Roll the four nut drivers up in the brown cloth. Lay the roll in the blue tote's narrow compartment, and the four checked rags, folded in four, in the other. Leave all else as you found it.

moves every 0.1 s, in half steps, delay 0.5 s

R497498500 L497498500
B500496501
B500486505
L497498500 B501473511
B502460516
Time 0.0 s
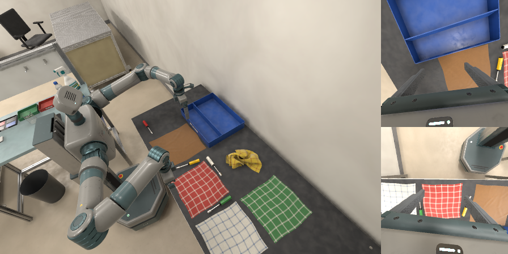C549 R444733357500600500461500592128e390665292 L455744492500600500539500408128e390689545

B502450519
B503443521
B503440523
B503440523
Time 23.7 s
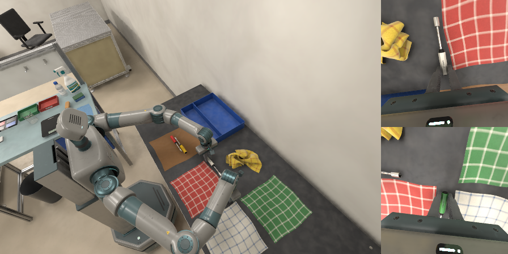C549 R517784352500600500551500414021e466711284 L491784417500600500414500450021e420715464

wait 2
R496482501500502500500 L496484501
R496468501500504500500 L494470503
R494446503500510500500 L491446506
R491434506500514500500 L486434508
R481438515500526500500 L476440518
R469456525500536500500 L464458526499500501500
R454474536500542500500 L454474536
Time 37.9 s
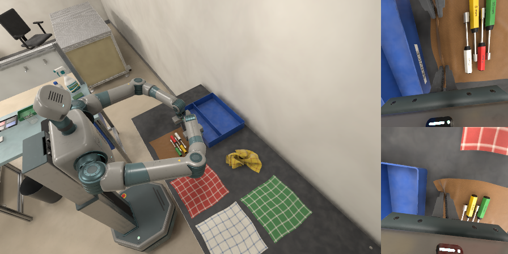C549 R471784448501600500414501449007e477701364 L451785481501600500414501449007e379703525

R470468484512500480500 L472468483512500480500
R468472481513500479500 L468472481512500480500
R463476480513500479500 L465476481513500479500
R462480478512500478500 L463480480512500478500
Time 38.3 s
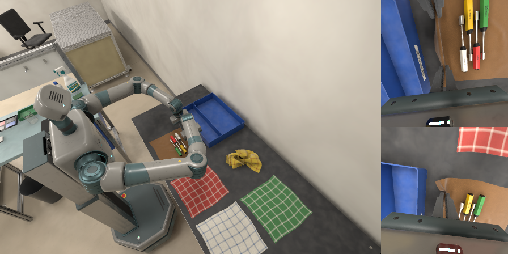C549 R469778446506600504414507449007e478698360 L449779480507600504414507449007e376700528

R462484478512500478500 L462486478513500476500
R462490478512500478500 L462492478514500478500
R462496478512500478500 L461496477514500478500
R462500478512500478500 L461500477513500479500e497520494
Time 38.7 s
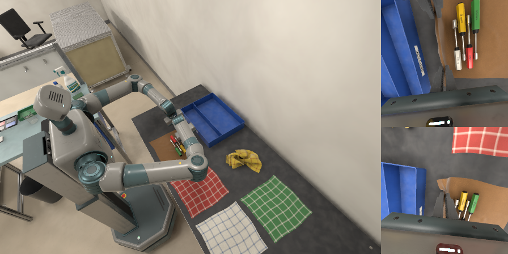C549 R464773443518598511416521451007e479697356 L444773477518598511416521450007e373699531

R461506477512500478500 L461504477513500479500
R461508477513500479500 L462508478513500479500
R461510477513500479500 L461512477512500480500
R462512478512500480500 L462512478512500480500
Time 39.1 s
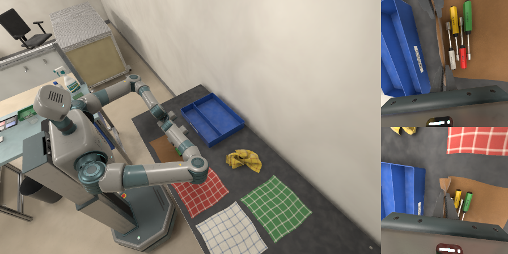C549 R457771439533592519420538453007e479699355 L437771473533592519421539453007e370702532

R462512478510500479500e486538520 L462512478512500480500
R462514478509500480500e486538520 L462514478513500482500
R465514478510500482500e481540518 L463514477512500483500
R468514481509500486495e483538514 L469512480509500486500
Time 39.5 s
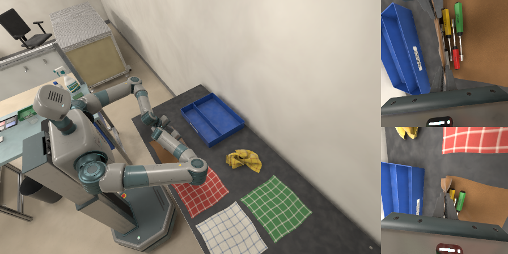C549 R452772436543587525425550456005e477704356 L432772470543586525426550456007e370707530

R475510486506500489500 L476510484506500489500
R483504491 L486504491
hold
hold
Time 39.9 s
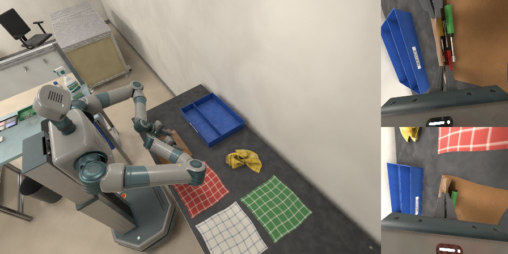C549 R446774432553579531432561460003e474711359 L425774466553579531432561460007e370715526

hold
hold
R499498499501500499500
hold
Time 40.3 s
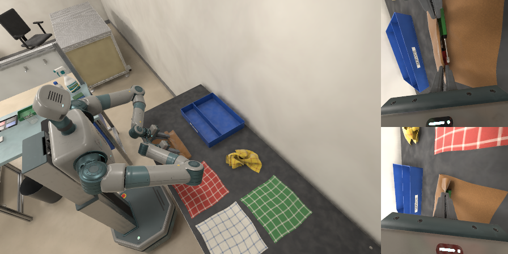C549 R442776430557575534436567462002e472716361 L422776464557575534436567462007e371719524

hold
hold
R496496496500500500514 L494496497500500500509
R492492494500500500515 L490492496
R487488493500500503500 L486488491499500501500
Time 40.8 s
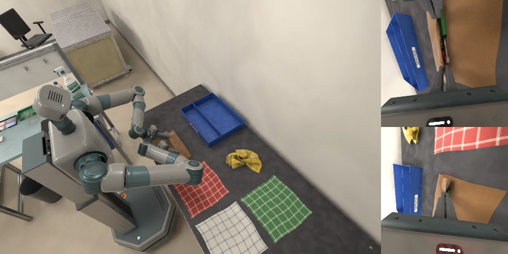C549 R442776430558574534436567462002e472716361 L422776464557575534436567462007e371719524

R483484491497500506500 L482486490499500504500
R476480487494500508500 L475480486496500507500
R469476483493500513507 L468478481493500513507
R461482477488500520500e504488501 L461480477488500520500
